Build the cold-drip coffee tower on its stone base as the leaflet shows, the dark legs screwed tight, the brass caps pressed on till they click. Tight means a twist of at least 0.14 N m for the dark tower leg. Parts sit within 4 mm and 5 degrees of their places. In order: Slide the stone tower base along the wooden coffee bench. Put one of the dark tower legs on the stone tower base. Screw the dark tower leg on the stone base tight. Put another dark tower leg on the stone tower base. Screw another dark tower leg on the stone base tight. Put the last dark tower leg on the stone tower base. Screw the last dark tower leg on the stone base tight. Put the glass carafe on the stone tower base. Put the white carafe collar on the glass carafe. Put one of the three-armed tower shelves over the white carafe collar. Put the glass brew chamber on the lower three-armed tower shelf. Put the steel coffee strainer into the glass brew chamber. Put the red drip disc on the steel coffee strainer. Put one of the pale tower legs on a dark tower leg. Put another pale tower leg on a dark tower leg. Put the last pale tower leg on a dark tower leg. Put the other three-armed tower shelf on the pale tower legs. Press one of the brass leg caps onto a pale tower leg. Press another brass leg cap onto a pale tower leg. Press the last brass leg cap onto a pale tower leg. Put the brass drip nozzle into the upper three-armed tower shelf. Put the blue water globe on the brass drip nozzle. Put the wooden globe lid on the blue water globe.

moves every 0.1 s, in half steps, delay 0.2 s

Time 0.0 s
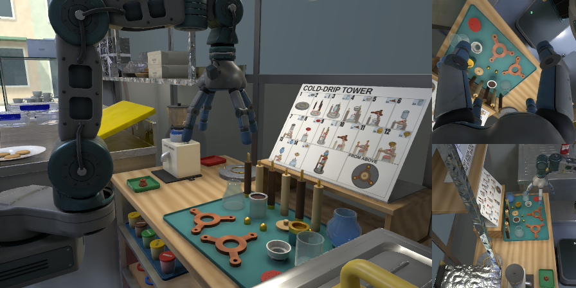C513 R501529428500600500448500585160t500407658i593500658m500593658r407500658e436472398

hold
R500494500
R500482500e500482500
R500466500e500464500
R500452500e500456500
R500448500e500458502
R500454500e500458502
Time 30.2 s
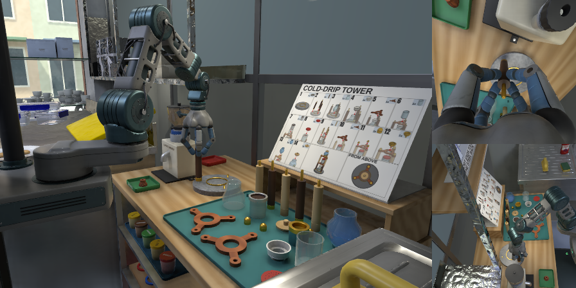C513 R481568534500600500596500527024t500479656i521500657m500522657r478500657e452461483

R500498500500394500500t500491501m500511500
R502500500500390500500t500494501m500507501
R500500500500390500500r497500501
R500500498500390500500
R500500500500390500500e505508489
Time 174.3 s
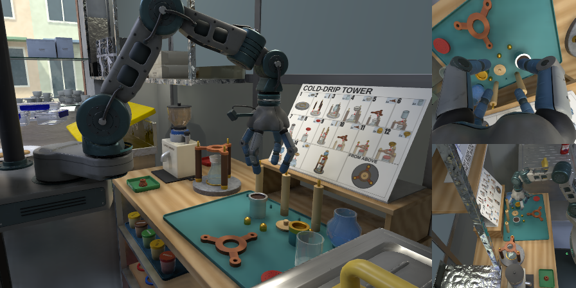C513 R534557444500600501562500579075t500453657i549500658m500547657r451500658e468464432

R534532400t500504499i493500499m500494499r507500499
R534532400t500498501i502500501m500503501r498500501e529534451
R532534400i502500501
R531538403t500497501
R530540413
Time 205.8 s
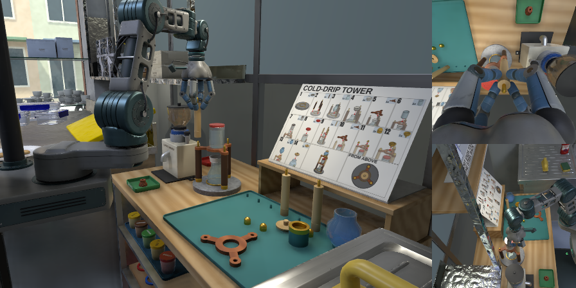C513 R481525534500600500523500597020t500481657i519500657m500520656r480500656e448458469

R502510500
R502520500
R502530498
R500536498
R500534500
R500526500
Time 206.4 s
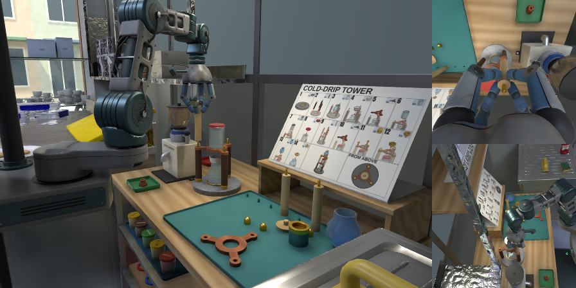C513 R481530533500600500523500597020t500481657i519500657m500520656r480500657e449459469

R500514500
hold
hold
R500500500t500504498i495500498m500495498r505500498
Rt500501499i498500499m500498499r502500499
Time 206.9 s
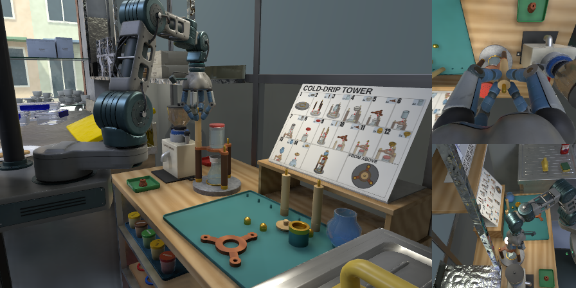C513 R481534533500600500523500597021t500481657i520500657m500520656r480500657e449459470

Rt500499500i501500500m500501500r499500500
R500498500t500497500i503500500m500503500r497500500
R502486500t500495500i505500500m500505500r495500500
R502472500t500497500i502500500m500502500r498500500
R504448496t500493500i506500500m500506500r494500500
R509432489m500505501r495500501
R529434471i505500501
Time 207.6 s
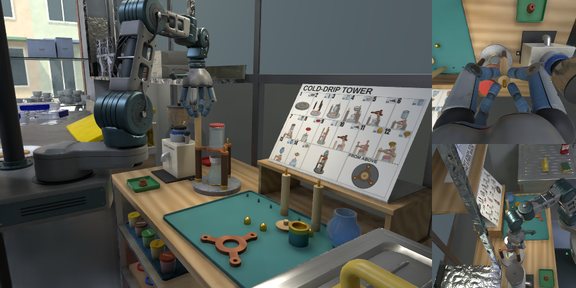C513 R482526533500600500523500597033t500474657i525500657m500526657r474500657e449458469

R549452451t500498501
R568478433
R575498426i501500500r499500500
R577514424
R575524426
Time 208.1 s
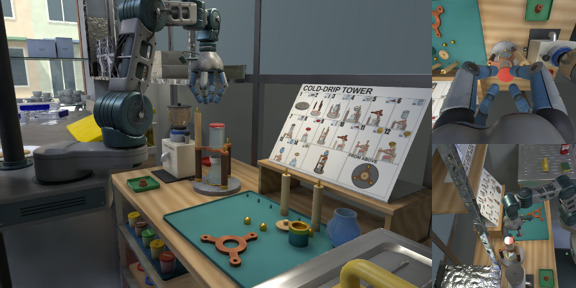C513 R498518518500600500523500597039t500470658i529500658m500529657r471500658e451458463

R575532426
R575536426
R573540426
R571542429e536516474
R570546431
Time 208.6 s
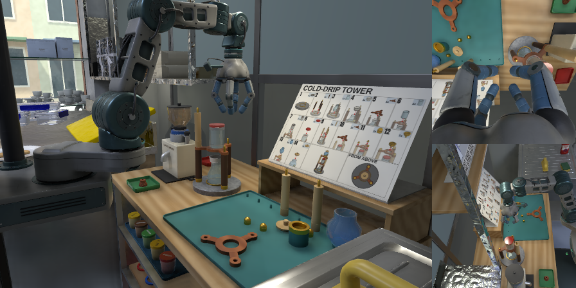C513 R518527498500600500523500597039t500470658i529500657m500529657r471500657e459460456

R570548431
R570550433
R568554433
R566556433
R564558437
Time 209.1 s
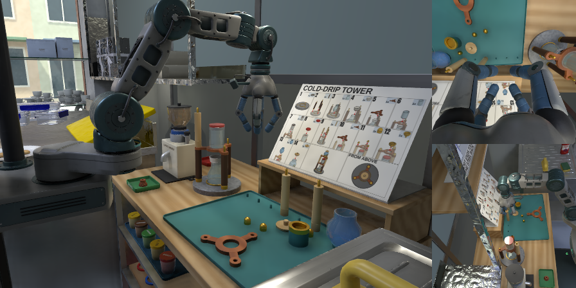C513 R536541480500600500523500597039t500470658i529500657m500529657r471500657e470466451

R559558444
R550558453
R531546469
R517530484
R506514497
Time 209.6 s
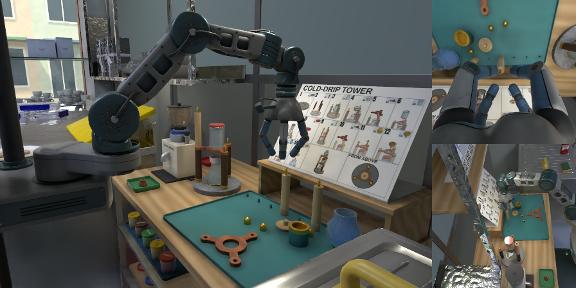C513 R549555468500600500523500597039t500470658i529500657m500529657r471500657e481474447

hold
hold
hold
R500508500
R500518500
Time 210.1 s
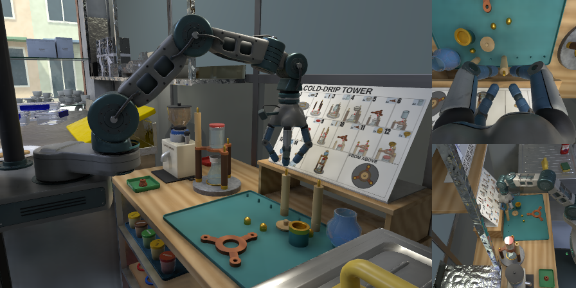C513 R550556468500600500523500597039t500470658i529500657m500529657r471500657e482474447

R500534500
R498546500
R500554500
R500552500
R500538500
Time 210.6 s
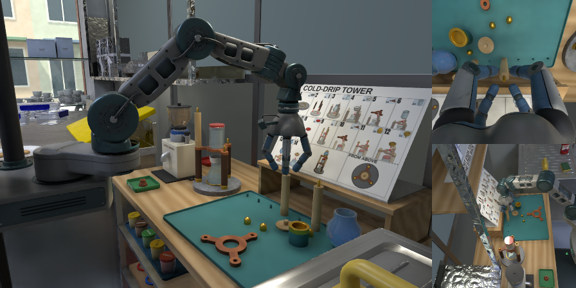C513 R549566467500600500523500597039t500470658i529500657m500529657r471500657e484477448

R498526500t500507500i494500500m500494500r506500500
R500514500t500513500i488500500m500488500r512500500
Rt500513500i488500500m500488500r512500500
Rt500502499i497500499m500497499r503500499
R502500502t500505497i493500496m500492496r507500496
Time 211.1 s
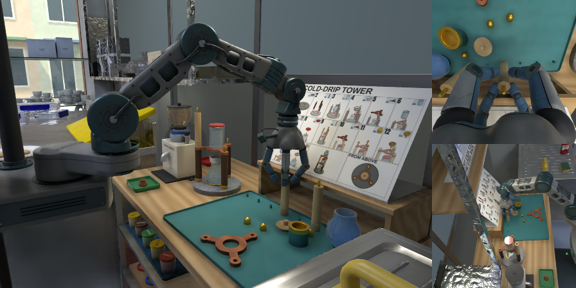C513 R550572467500600500523500597022t500480658i521500658m500521658r479500658e486479448

R504500504t500506496i492500495m500490494r509500495
R504500504m500490496
R502500502i493500497
hold
hold
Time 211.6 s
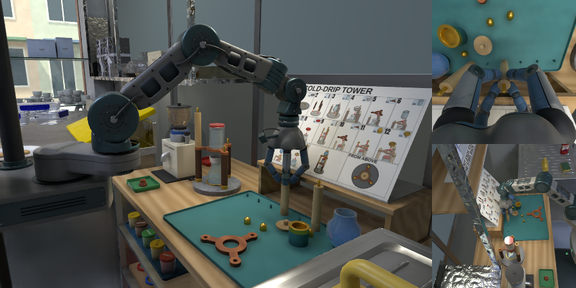C513 R550573468500600500523500597020t500481657i520500656m500520657r480500657e486480449

R500486500
R500470500
R500448500
R500428502e485484493
R497412506
R491406515
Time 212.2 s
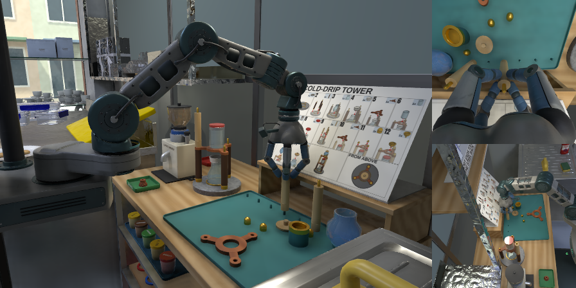C513 R550562468500600500523500597020t500481657i520500656m500520657r480500657e484477448

R481408536
R471416555
R463426568
R460436578
R456446585
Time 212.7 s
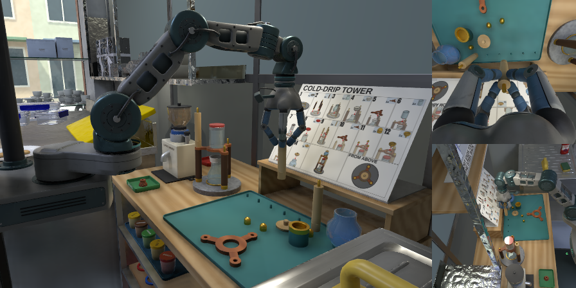C513 R546541477501600500523500597020t500481657i520500656m500520657r480500657e477470452

R454454587
R453460589
R453466591e488502541
R453470593e496512539
R453474591e498516540
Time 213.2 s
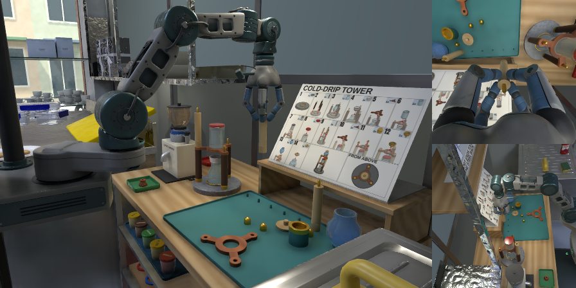C513 R532527502501600500523500597020t500481657i520500656m500520657r480500657e471467463

R451480593e493512549
R449486595
R449490597
R451492595
R454500587
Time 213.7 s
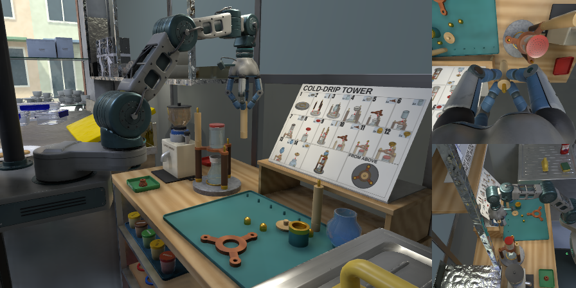C513 R520522525500600500523500597020t500481657i520500656m500520657r480500657e469470477

R459510576
R473516551t500505498i494500498m500490495
R487518527
R495510509
hold
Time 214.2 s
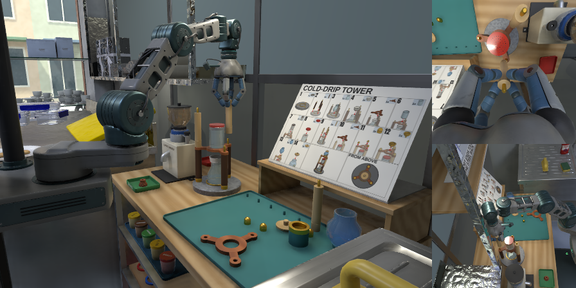C513 R510524544500600500523500597020t500481657i520500657m500520657r480500657e466472488

R500500500
hold
hold
R498508500
R498520498
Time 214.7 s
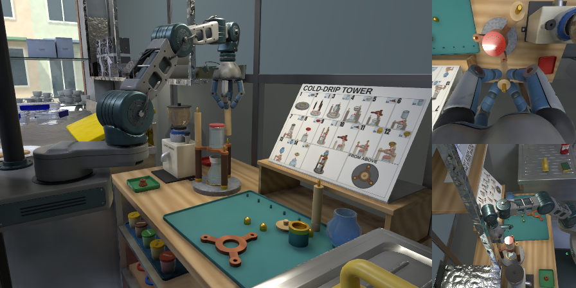C513 R509525545500600500523500597020t500481657i520500657m500520657r480500657e466472488

R500530498
R500536498
R500534500
R500526500
R500512500
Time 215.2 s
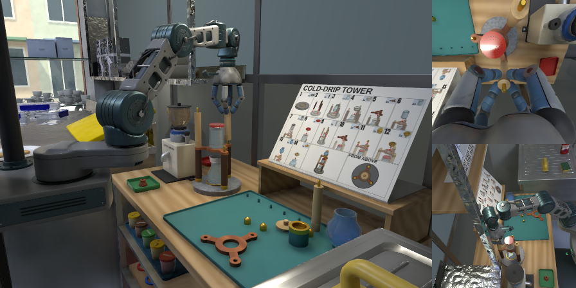C513 R509532544500600500523500597020t500481657i520500657m500520657r480500657e466473487

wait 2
R500502500
Rt500504499i495499498m500493497r506499498
Rt500501499i498500499m500498499r502500499
R500500500t500499500i501500500m500501500r499500500
Rt500497500i503500500m500503500r497500500
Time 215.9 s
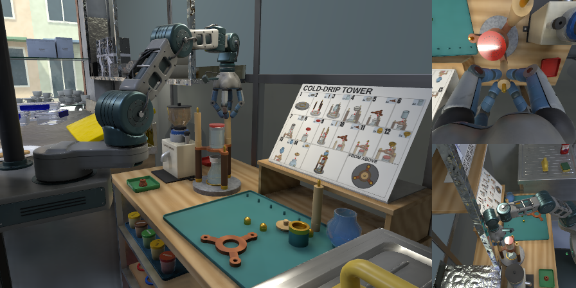C513 R509534544500600500523500597021t500480657i520500657m500520657r480500657e466473487

R500498500t500495500i505500500m500505500r495500500
R500488500t500491500i508500500m500508500r492500500
R500474500t500494500i506500500m500506500r494500500
R502450496t500495500i505500500m500504500r496500500
R507434487m500502500
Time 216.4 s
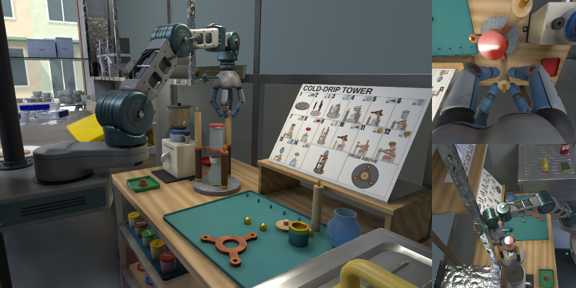C513 R509531544500600500523500597036t500472657i527500657m500527657r473500657e465472487

R521434464t500499500e508498483
R534448438502500498500r499500500e514494462
R546468417502500496500
R547486409502500496500
R549500407502500498500
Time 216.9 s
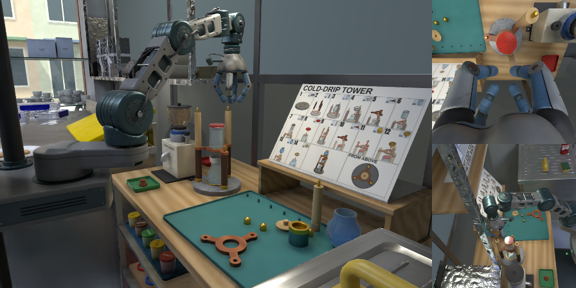C513 R517517530503600501523498597040t500470657i529500657m500529657r471500657e468470480

R551508405502500498500
R551516407502500496500
R551520407502500496500e525512427
R549526407502500496500
R549530409504500496500
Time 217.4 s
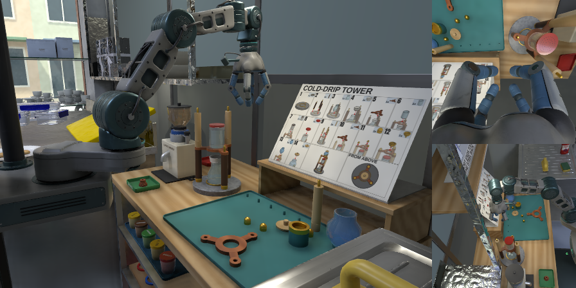C513 R530519508505600503522496597040t500470657i529500657m500529657r471500657e472469462

R547532411504500496500
R547534411
R547538409504502498500
R549538411504502496500
R548538413
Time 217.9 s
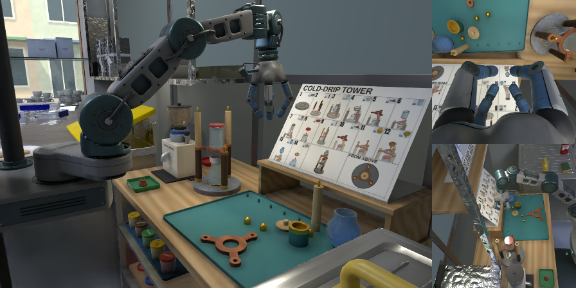C513 R543528484508599505523493597040t500470657i529500657m500529657r471500657e478477445

R546542415502500496500
R546546415504500496500
R546548413504500496500
R546550415502500496500
R544554421502500496500
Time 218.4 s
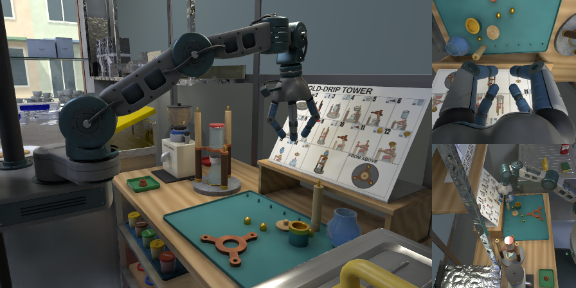C513 R556540461512599508522490597040t500470657i529500657m500529657r471500657e484488431

R537556432502500496500
R530554441
R521544464
R510530483
R504514496500500498500
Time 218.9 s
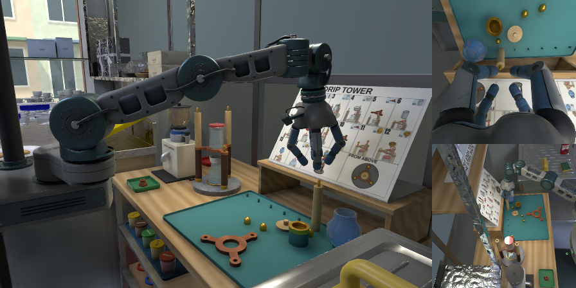C513 R565554444514599509522488597040t500470657i529500657m500529657r471500657e489500422

hold
hold
hold
R500508502
R500520502
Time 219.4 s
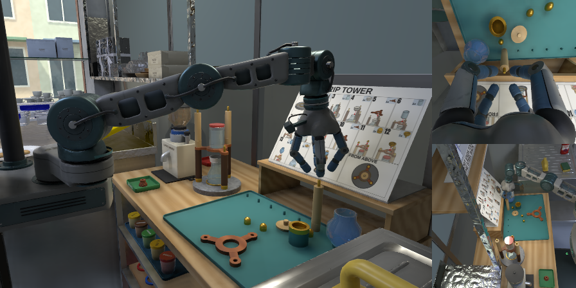C513 R566556443515599509522488597040t500470657i529500657m500529657r471500657e489503422

R500536502
R500548500
R500554500e492538501
R500552500
R498540500e490520503
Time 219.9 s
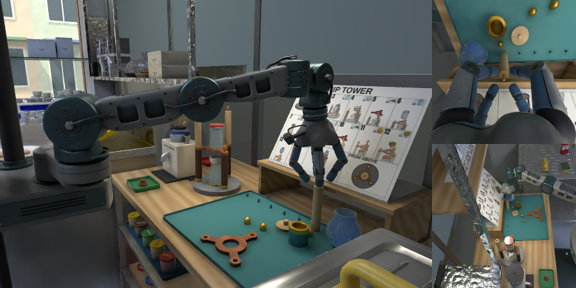C513 R566566444514599509522488597040t500470657i529500657m500529657r471500657e488511421

R500526500t500505500i495500500m500495500r505500500
R500512500t500512500i489500500m500489500r511500500
R500504500m500489500r511500500
R502502502t500505500i495500500m500495500r505500500
Rt500502499i496500498m500495498r505500498
